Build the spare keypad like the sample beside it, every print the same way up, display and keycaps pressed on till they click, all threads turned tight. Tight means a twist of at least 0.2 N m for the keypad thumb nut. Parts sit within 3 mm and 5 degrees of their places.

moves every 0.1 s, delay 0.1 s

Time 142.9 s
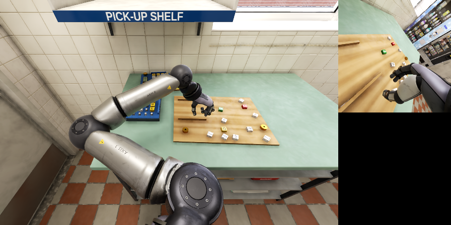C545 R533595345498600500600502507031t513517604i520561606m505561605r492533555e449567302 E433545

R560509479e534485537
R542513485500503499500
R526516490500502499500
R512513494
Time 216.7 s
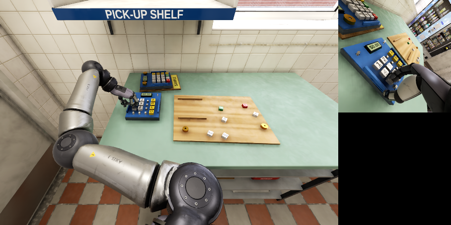C545 R451601365497600501600503500030t512518605i520560605m505560604r491534555e443571291 E433545

hold
R498519499i501503501m500504502
Ri500504502
Ri500505502m499505502
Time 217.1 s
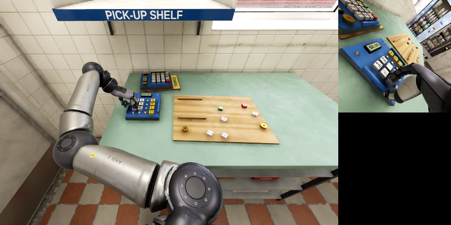C545 R451601366498600502600502500028t512518605i520558604m506559604r491534555e442571291 E433545

R497518500i500506502
Ri500507502m499506503
R497517500m500507503
R498511500i500507502
R498504500497499503500i500508502m500507503
R498503498498493502500m500507503
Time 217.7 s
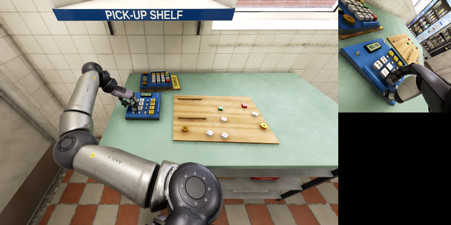C545 R451601366498600502600502500029t512518605i520559605m505560604r491534555e442571292 E433545

R499503497498486502500i500507502
R501504496499482502500
R502502496499483501500m500505502e495503481
R502495497499488501500e497500488
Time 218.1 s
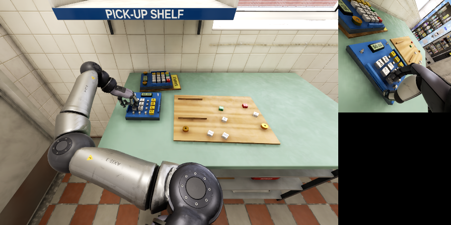C545 R451600364497600500599503511032t512518605i520563606m505562606r491534555e442570288 E433545

R502487498i500503500m500504501e499496495
R501485499
Ri500497499m500498499
Ri500495499m500496499
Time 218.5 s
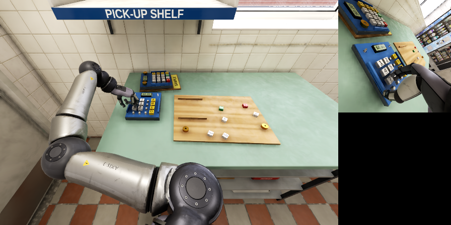C545 R451598363497600499598504521036t512518605i520566607m505566607r491534555e441570284 E433545

Rm500496499
Rm500497499
R501499499
R502498499
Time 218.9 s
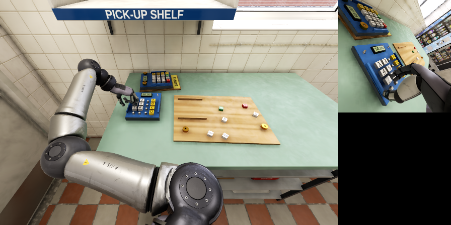C545 R451597363496600499598504521031t512518605i520561606m505561606r491534555e441569285 E433545

R508494499
R518489500500498500500
R535488501500493500500
R553490503500487500500e499495493
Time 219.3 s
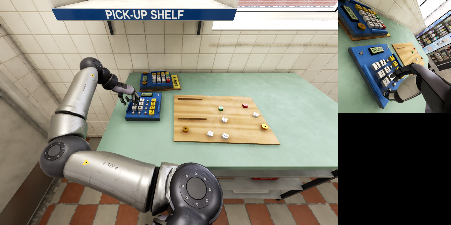C545 R454595364496600499597504522031t512518605i520561606m505561605r491534555e442568285 E433545

R570494504501482500500e499495493
R583497504501478499500e501491499
R590498504501476499500e504484506
R593499504501476498500e508476514
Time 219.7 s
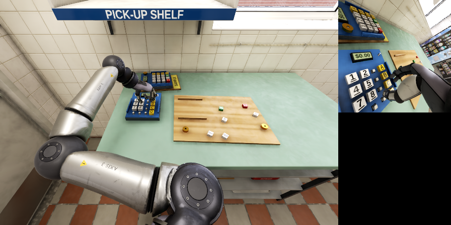C545 R475594366496600499591504540031t512518605i520561606m505561605r491534555e441566283 E433545

R594499504501475498500e514467523
R594499504501475498500e522458532
R594499504501475498500e532450538
R594499504501475498500e545442543
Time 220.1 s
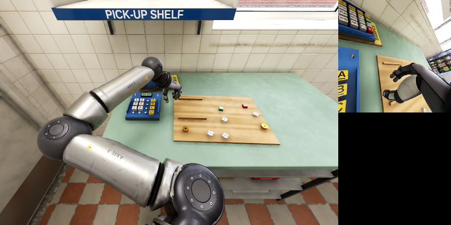C545 R503593368497600498578503563031t512518605i520561606m505561605r491534555e445557289 E433545

R593500504501475498500e559439545
R593500504501475498500e573439545
R593501504501475498500e585445542
R593501504501475498500e594455538
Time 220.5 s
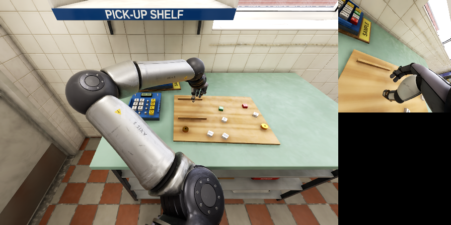C545 R535593370498600499556502583031t512518605i520561606m505561605r491534555e467534306 E433545

R593501504501475499500e600468534
R593501504501475499500e602481529
R593501504501475499500e600498528
R592503504501475498500e592520532
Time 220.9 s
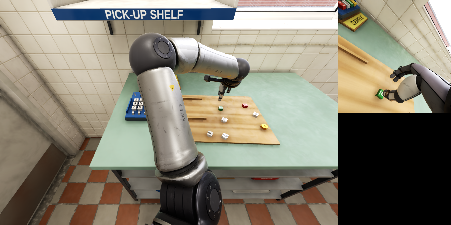C545 R564593373499600500532501595031t512518605i520561606m505561605r491534555e497526316 E433545

R584506504501477498500e580539534
R572510503501479498500e568551533
R551516502500485499500e549549526
R531519501500490499500e532541519
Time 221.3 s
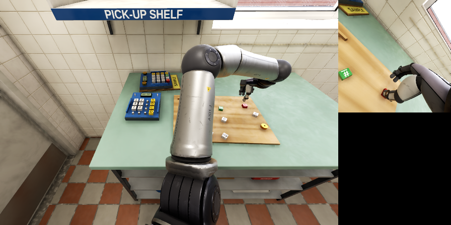C545 R588595374500600500510500599031t512518605i520561606m505561605r491534555e520538326 E433545

R515515500e516527511
hold
hold
hold
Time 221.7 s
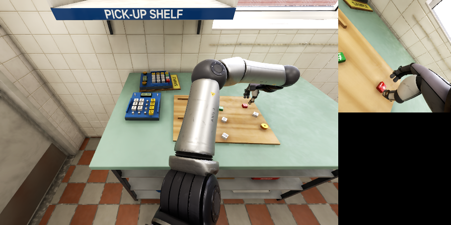C545 R592599374500600500506500600031t512518605i520561606m505561605r491534555e524544329 E433545

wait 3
R498499500
R497499500
hold
hold
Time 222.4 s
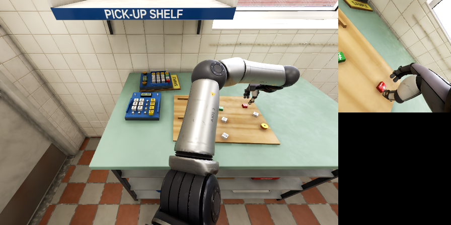C545 R592599374500600500506500600031t512518605i520561606m505561605r491534555e523544329 E433545

hold
hold
R499508499e500507504
R499516499e500512506
R499523499e501515507
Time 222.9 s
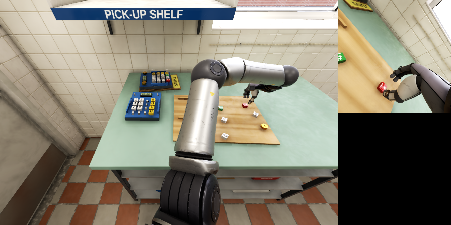C545 R592599375500600500506500600031t512518605i520561606m505561605r491534555e523545329 E433545

R499523499
R499516499
hold
hold
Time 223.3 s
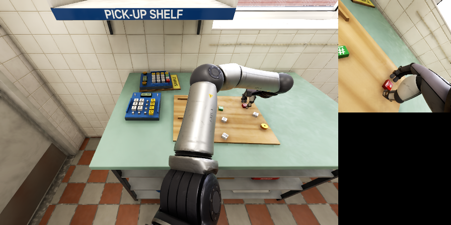C545 R592606374500600500506500600031t512518605i520561606m505561605r491534555e523548331 E433545

hold
hold
Rt500505500i500495500m500495500
Ri500494500
Rt500505500i500494500m500495500
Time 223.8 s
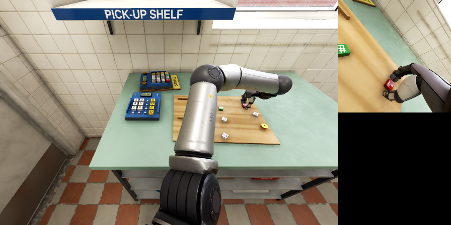C545 R592607374500600500506500600029t512518605i520560606m505560605r491534555e523549331 E433545

Rt500505500i500495500m500495500
Rt500503499i500497499m500498499
Rt501508498i499495499m500496499r500500499
Rt501512497i499494498m500495498r500500497
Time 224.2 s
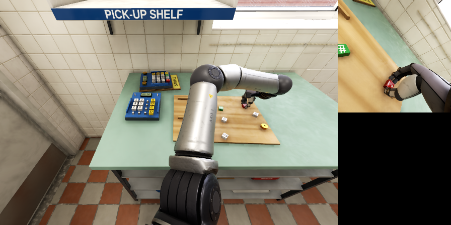C545 R592607374500600500506500600018t513524605i520554605m505554605r491534555e523549331 E433545

Rt501511497
R499498500t501511497i499494498m500495498
R499490499r500500498
R497479499500498500500r500500498
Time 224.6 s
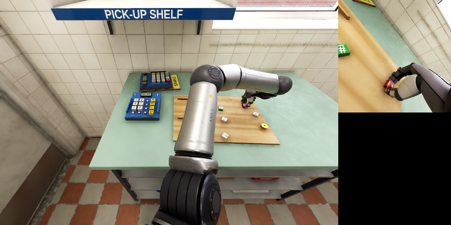C545 R592607374500600500506500600016t513525604i520553605m505554605r491534552e523548331 E433545

R488467498500493500500r500500498
R474459497500486500500r500501498
R454463494500480500500
R435472492500475500500r500501498e459474492
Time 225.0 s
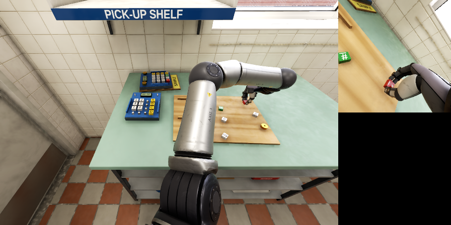C545 R589600374500600500500500600016t513525604i519553605m505554605r491534550e521546330 E433545

R421484490500473500500e450475490
R414492490500471500500e445479488
R412497490499471500500r500501498
R411499489499471501500
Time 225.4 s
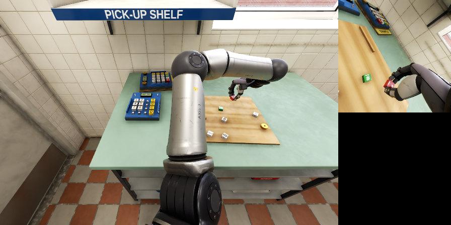C545 R568592371501600501474499597016t513525604i519553605m505554605r491535548e508537327 E433545

R411500489499471501500e447486479
R411500488500470501500e448489477
R411501488500470500500e448493475
R411501488500470500500e450495472
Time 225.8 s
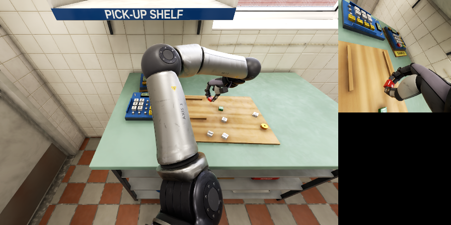C545 R542592368500600500446500584016t513525604i519553605m505554605r491536547e491532321 E433545

R411500489499471500500e453497469
R412500489499471500500e456498468
R412500489499471500500e459500467
R413500488500471500500e462502467
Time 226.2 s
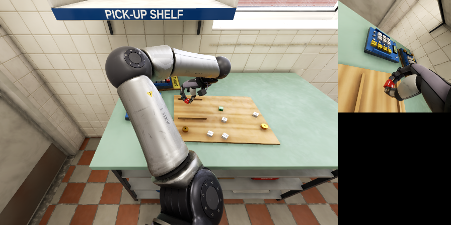C545 R511592365501600500420500560016t513525604i519553605m505554605r491536547e473531309 E433545

R412500488500471501500e465504467
R412500488500471501500e469506468
R413500489500471501500e473508471
R415501489500472500500e476509474
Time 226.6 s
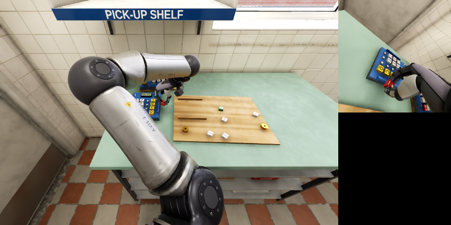C545 R488593362500600500407500536016t513525604i519553605m505554605r491536546e464532301 E433545

R423505489500474500500e480510480
R434509490500478500500e483511486
R453515493500484501500e488511494
R471518496e492510499
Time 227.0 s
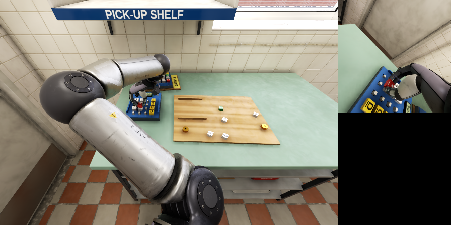C545 R463594359501600500400501509016t513525604i519553605m505554605r491536546e458535294 E433545

R486514498
R495508498
R499502498500499500500
hold
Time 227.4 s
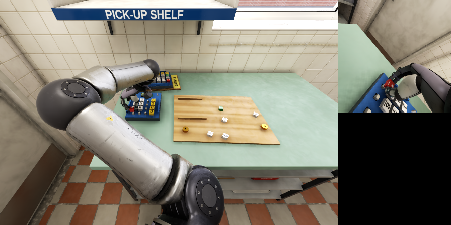C545 R456599358500600500400500501016t513525604i519553605m505554605r491536546e455538293 E433545

R500500499
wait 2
R501501499500501500500
R501503498t500511497i500494499
R501505498
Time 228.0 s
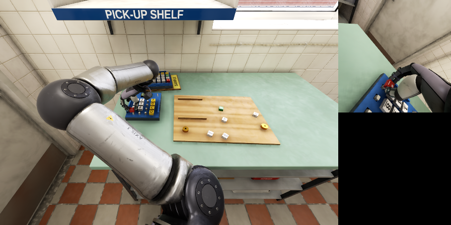C545 R456599357500600500400500500016t513525604i519553605m505554605r491536546e455538293 E433545

R501506498500501500500
R500507499
R500507499
R500505499
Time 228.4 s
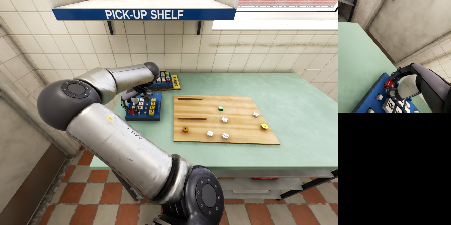C545 R456601357500600500400500501016t512525604i520553606m505554605r491536546e455538293 E433545

hold
hold
hold
hold
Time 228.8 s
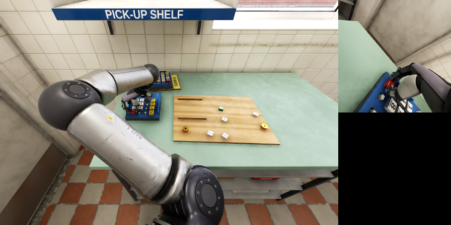C545 R456603357500600500400500501016t512525604i520553606m505554605r491536546e455539294 E433545

hold
hold
R500499499
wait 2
R500500499t501506498i500497499m500497499
Rt500499500i500499500m500499500
Rt500499500i500502500m500502500
R501499499t500498500i500503500m500503500
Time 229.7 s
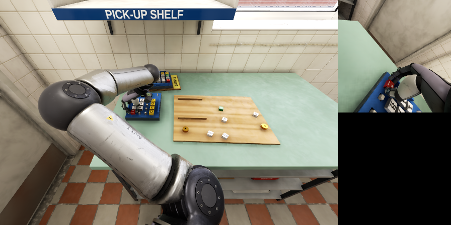C545 R456603357500600500400500501018t512523605i521553606m506554605r491536546e455539294 E433545

R501498499t500497500i500504500m500504500
R501497499t500494500i500508500m500506500r500499502
R500494499t501495500i499506500m500504500r500499504
R500491499t501497500r500499505
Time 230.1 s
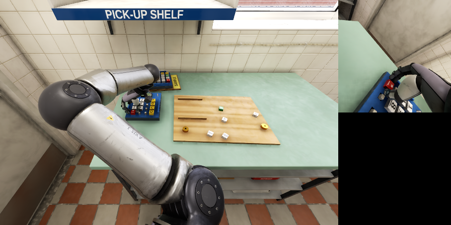C545 R456602357500600500400500501029t512518605i520561606m506560605r491535548e455538294 E433545

R500488499m500501500r500499505
R500486499r500499504e501497497
R500489499r500499503e500499498
Rr500499502
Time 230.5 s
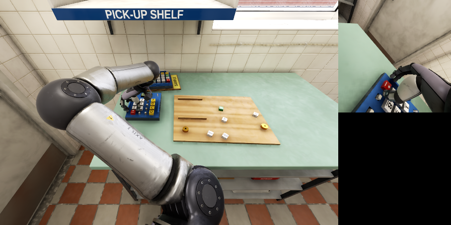C545 R456599357500600500400500501031t513517604i520561606m506561605r491534554e455537293 E433545

R500496499
R500498499
hold
hold
R510501499500499498500
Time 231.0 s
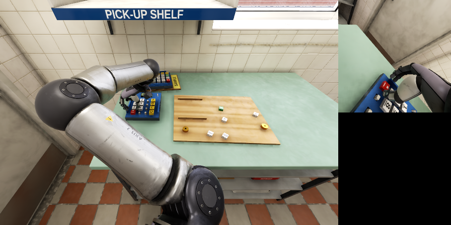C545 R456598357500600500400500501031t513517605i520561606m506561605r491533555e455537293 E433545

R518503500500499496500
R518506500500499496500
R512509500
R505512500
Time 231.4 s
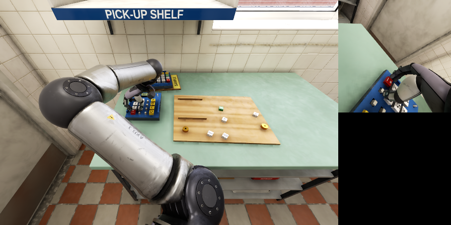C545 R460599357503600500400503500031t513517605i520561606m506561605r491533555e456537294 E433545

R502514499
R501515499
R501519500e496510504
R501519500i501500500
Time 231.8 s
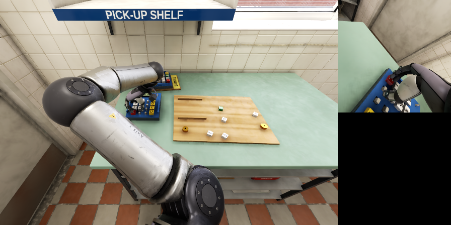C545 R461601358502600501400502500031t513517605i519561605m505560604r491533555e456538296 E433545

hold
Rm500502502
hold
Ri501502502m500504503
hold
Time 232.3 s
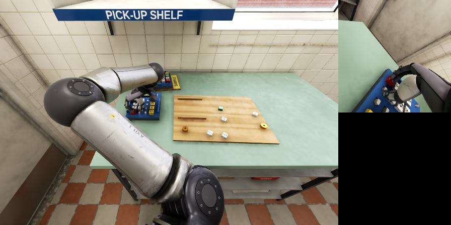C544 R460601359501600501400501500030t513517605i519560604m505559604r491533555e456538297 E433545

R502516500
R502510501i502503502m500505503
R502504500499501496500
R501503499499508496500i502503502m500505503
R501503497499515497500m500505503
R500503496499518497500e490503485
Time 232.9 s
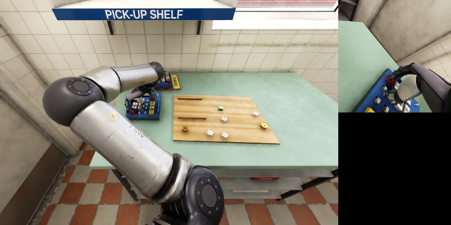C545 R461601358502600501400502502031t513517605i520561606m505561605r491533555e456538295 E433545

R499502496499517498500
R499494497499512498500i501502500
R499486498
R500485499i499500499m500502500
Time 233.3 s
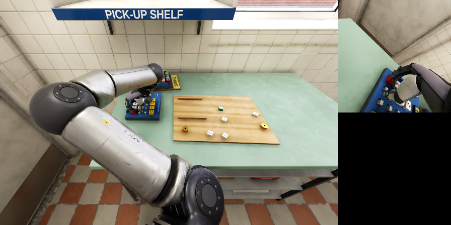C545 R461600357503600499402503520033t513517605i521563606m505564607r491533555e454538290 E433545

Ri499499499m500498499
Ri499498499m500497498
hold
Rm500498499
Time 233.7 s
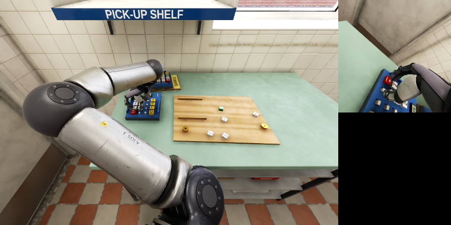C545 R461597356504600499402504522032t513517605i520562605m505563606r491533555e454536289 E433545

hold
R501498499
R507494500500501500500
R518490501500504500500
R536489504500513500500e508494508
R555491506501523501500e510494512
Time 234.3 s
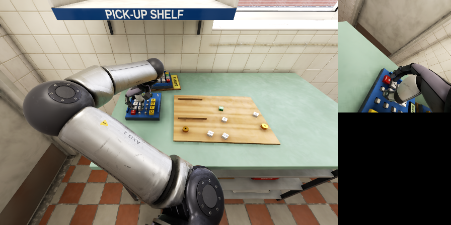C545 R464595357504600499403504524031t513517605i520561605m505561605r491533555e456535290 E433545

R572494508501533501500e513494518
R583497508501540501500e517494523
R590498509501544501500e520495528
R593499509501546500500e523497532
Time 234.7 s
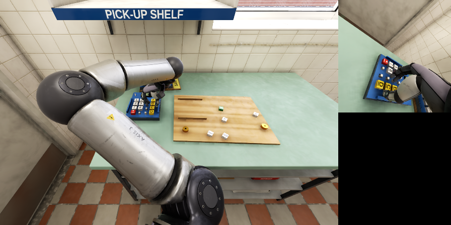C545 R482593359502600499413503550031t513517605i520561605m505561605r491533555e459534294 E433545

R594499509501546500500e526499534
R594499509501546500500e529501536
R594500509501546500500e532504537
R594500510501546500500e534507538
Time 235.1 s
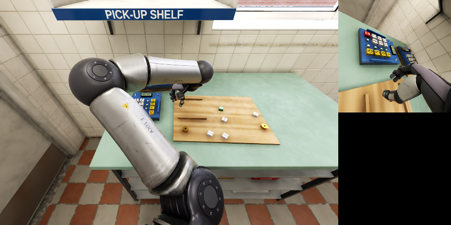C545 R510593363501600498447502585031t513517605i520561605m505561605r491533555e466533304 E433545

R594500510501546500500e536510538
R592500510501545499500e538512537
R586503509501542499500e537514534
R575506508501537499500e534515529
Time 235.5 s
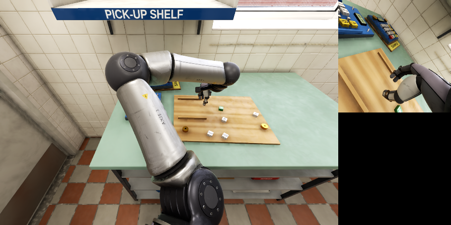C545 R539594366499600499493501600031t513517605i520561605m505561605r491533555e477535316 E433545

R555512506501528499500e526515522
R535516504501518499500e518513516
R518513502
R507508500
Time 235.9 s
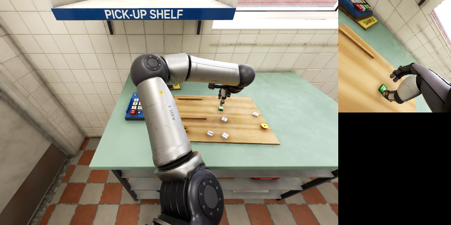C545 R559597369499600499526501596031t513517605i520561605m505561605r491533555e486539324 E433545

hold
hold
hold
hold
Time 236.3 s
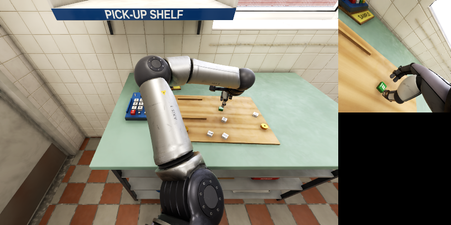C545 R561599369500600500530500596031t513517605i520561605m505561605r491533555e487540325 E433545

R500508499
R500516499
R500523499
R499523500500499500500
R499516499
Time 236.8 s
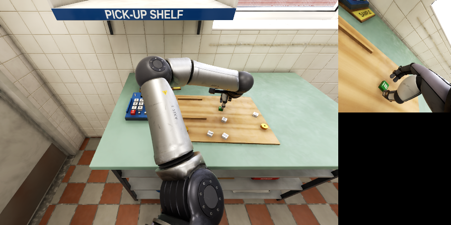C545 R561604369500600500529500596031t513517605i520561605m505561605r491533555e488541326 E433545

R499509499
hold
hold
hold
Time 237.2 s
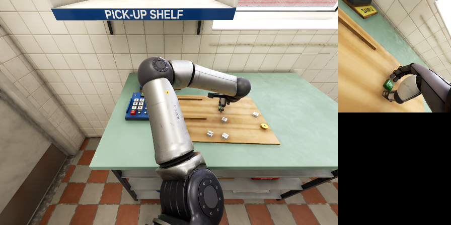C545 R561607369500600500529500596031t513517605i520561605m505561605r491533555e489541326 E433545

hold
Rt500505500i500495500m500495500
hold
Rt500505500i500495500m500495500
Rt500505500i500495500m500495500
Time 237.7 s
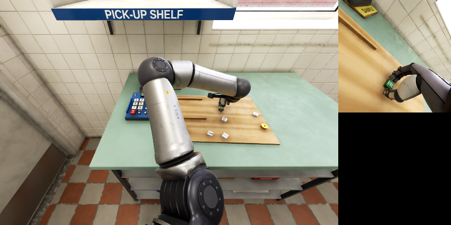C545 R561607369500600500529500596023t513521605i520557605m505557605r491533555e489541326 E433545

Rt500504500
Rt500501500i500499500m500499500
Rt500506498i499498499m500498498r500501499
Rt501510497i499496499m500496498r500500498
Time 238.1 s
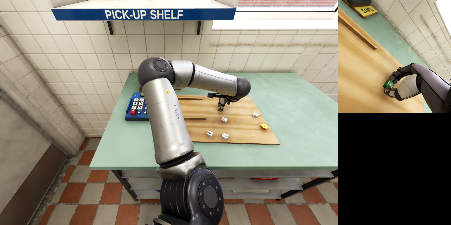C545 R561607369500600500529500596018t513523605i520554605m505554606r491533555e489541326 E433545

R500494499t501511497m500495498r500500497
R499485499i499494498m500494498
R494473499500494500500r500500498
R484463497500484500500r500500498
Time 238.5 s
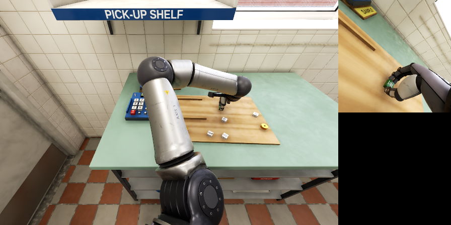C545 R560604369500600500528500596016t513525604i520553605m506553605r491534552e488540325 E433545

R467462495500473500500r500500498e490484485
R448468493500464500500e482482480
R432478491500458500500i500495499r500501498e475483476
R423488490500455500500e472485473
